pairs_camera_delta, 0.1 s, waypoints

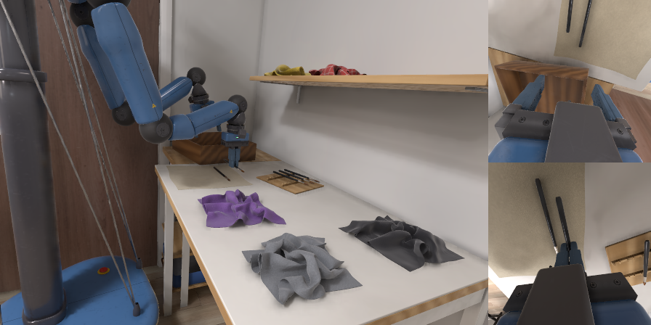R -41 5 1093, -7 96 26, 88 -6 46, 7. L -155 -132 1199, 15 92 35, -89 28 -35, 94. Base. Camera 336, 8 -96 -25

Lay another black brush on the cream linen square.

R: position x=-30 y=-3 z=+5 rotation rx=-0.4 ry=+1.4 rz=+1.2 grip=-7 | L: position x=+0 y=+0 z=+0 rotation rx=+0.1 ry=-0.4 rz=-0.2
